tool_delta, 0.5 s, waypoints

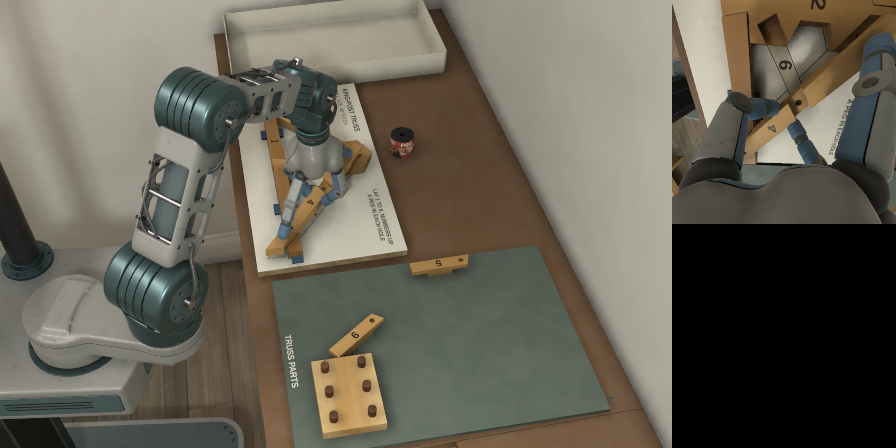R -55 1057 1064, 1 100 7, 86 3 -50, 20, tips 0 -20 156, 117 0 144, 0 19 157, -116 0 144. Base. Camera 1115, -1 73 68, 100 2 0

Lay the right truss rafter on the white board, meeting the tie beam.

R504500510492498501486t500518490i493500505m500470481r506500504 B500500500
